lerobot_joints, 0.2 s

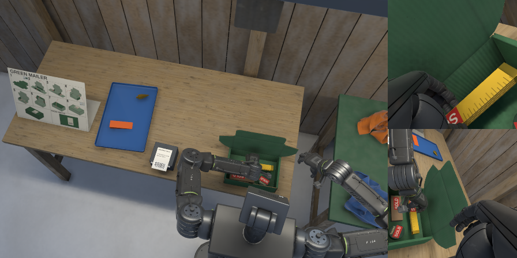R joints 67 77 -57 136 83 -64 15, 450 -199 1154, 0 0 -100, 71 70 0, 62, tips 13 2 105, 17 76 106, 4 77 105, -11 77 102, -23 78 91. L joints 64 17 -103 93 21 -73 97, 531 -6 875, 0 1 -100, -100 0 0, 21, tips 12 -21 104, 17 -55 105, 3 -55 105, -11 -55 102, -23 -50 92. Torso joints 845. Base. Camera -125 116 2594, 42 11 -90, 20 -98 -2
{"right_j1.pos": 67.1, "right_j2.pos": 76.5, "right_j3.pos": -57.0, "right_j4.pos": 136.1, "right_j5.pos": 83.2, "right_j6.pos": -64.3, "right_j7.pos": 14.6, "right_grip.pos": 77, "right_thumb_x.pos": 12.8, "right_thumb_y.pos": 1.7, "right_thumb_z.pos": 104.7, "right_index_x.pos": 17.2, "right_index_y.pos": 76.4, "right_index_z.pos": 105.7, "right_middle_x.pos": 3.9, "right_middle_y.pos": 76.6, "right_middle_z.pos": 105.1, "right_ring_x.pos": -10.8, "right_ring_y.pos": 76.6, "right_ring_z.pos": 101.9, "right_little_x.pos": -22.7, "right_little_y.pos": 77.9, "right_little_z.pos": 90.6, "left_j1.pos": 63.6, "left_j2.pos": 17.3, "left_j3.pos": -103.0, "left_j4.pos": 93.5, "left_j5.pos": 21.1, "left_j6.pos": -72.7, "left_j7.pos": 96.5, "left_grip.pos": 26, "left_thumb_x.pos": 12.4, "left_thumb_y.pos": -20.9, "left_thumb_z.pos": 104.4, "left_index_x.pos": 17.4, "left_index_y.pos": -54.8, "left_index_z.pos": 105.4, "left_middle_x.pos": 3.3, "left_middle_y.pos": -54.7, "left_middle_z.pos": 105.4, "left_ring_x.pos": -10.8, "left_ring_y.pos": -54.5, "left_ring_z.pos": 102.1, "left_little_x.pos": -23.3, "left_little_y.pos": -50.5, "left_little_z.pos": 91.8, "t1.pos": 844.9, "forward.pos": 0.0, "left.pos": 0.0, "turn_left.pos": 0.0}

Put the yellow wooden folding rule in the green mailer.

{"right_j1.pos": 67.1, "right_j2.pos": 76.4, "right_j3.pos": -57.0, "right_j4.pos": 136.2, "right_j5.pos": 83.1, "right_j6.pos": -64.4, "right_j7.pos": 14.8, "right_grip.pos": 77, "right_thumb_x.pos": 12.8, "right_thumb_y.pos": 1.5, "right_thumb_z.pos": 104.7, "right_index_x.pos": 17.7, "right_index_y.pos": 76.9, "right_index_z.pos": 105.7, "right_middle_x.pos": 3.9, "right_middle_y.pos": 76.9, "right_middle_z.pos": 105.1, "right_ring_x.pos": -10.8, "right_ring_y.pos": 76.8, "right_ring_z.pos": 101.9, "right_little_x.pos": -22.7, "right_little_y.pos": 77.8, "right_little_z.pos": 90.7, "left_j1.pos": 60.0, "left_j2.pos": 15.3, "left_j3.pos": -104.0, "left_j4.pos": 84.9, "left_j5.pos": 18.1, "left_j6.pos": -67.1, "left_j7.pos": 96.6, "left_grip.pos": 8, "left_thumb_x.pos": 13.9, "left_thumb_y.pos": -44.8, "left_thumb_z.pos": 96.4, "left_index_x.pos": 16.7, "left_index_y.pos": -42.1, "left_index_z.pos": 101.2, "left_middle_x.pos": 3.6, "left_middle_y.pos": -47.9, "left_middle_z.pos": 102.9, "left_ring_x.pos": -10.1, "left_ring_y.pos": -50.8, "left_ring_z.pos": 101.1, "left_little_x.pos": -23.4, "left_little_y.pos": -50.4, "left_little_z.pos": 91.8, "t1.pos": 844.8, "forward.pos": 0.1, "left.pos": 0.0, "turn_left.pos": 0.0}
